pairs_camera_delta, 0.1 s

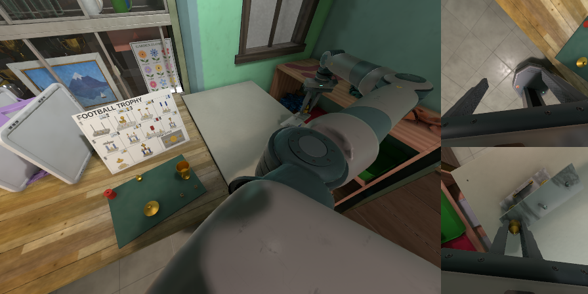R 487 -215 838, 0 65 76, -99 -9 8, 26. L -503 337 131, 0 65 76, 23 -74 63, 128. Base. Head -55 50. Camera 713, 0 -65 -76

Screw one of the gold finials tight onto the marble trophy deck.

R: position x=-1 y=+8 z=+8 rotation rx=-0.1 ry=+0.3 rz=+0.4 grip=-26 | L: rotation rx=+0.1 ry=+0.0 rz=+0.0 | base forward=+0 left=+0 turn_left=+0.0
